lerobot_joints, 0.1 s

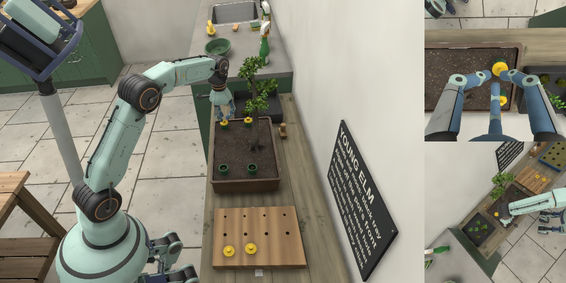R joints -19 28 69 -4 72 -9, 540 178 157, 1 0 -100, 88 48 0, 18, tips 0 -17 146, 14 10 146, -15 9 146. Torso joints 160. Base. Camera 118 -694 911, 28 68 -68, 87 -47 -12
{"j1.pos": -18.7, "j2.pos": 27.7, "j3.pos": 68.9, "j4.pos": -3.9, "j5.pos": 72.5, "j6.pos": -9.0, "grip.pos": 13, "thumb_x.pos": 0.0, "thumb_y.pos": -17.2, "thumb_z.pos": 145.6, "index_x.pos": 14.2, "index_y.pos": 9.7, "index_z.pos": 145.6, "middle_x.pos": -14.6, "middle_y.pos": 8.8, "middle_z.pos": 145.6, "t1.pos": 159.7, "forward.pos": 0.0, "left.pos": 0.0, "turn_left.pos": 0.0}

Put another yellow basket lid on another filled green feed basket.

{"j1.pos": -16.2, "j2.pos": 22.0, "j3.pos": 77.5, "j4.pos": -4.3, "j5.pos": 68.7, "j6.pos": -11.1, "grip.pos": 15, "thumb_x.pos": 0.0, "thumb_y.pos": -17.9, "thumb_z.pos": 146.3, "index_x.pos": 15.5, "index_y.pos": 9.0, "index_z.pos": 146.2, "middle_x.pos": -16.6, "middle_y.pos": 9.8, "middle_z.pos": 146.6, "t1.pos": 159.8, "forward.pos": 0.0, "left.pos": 0.2, "turn_left.pos": 0.0}
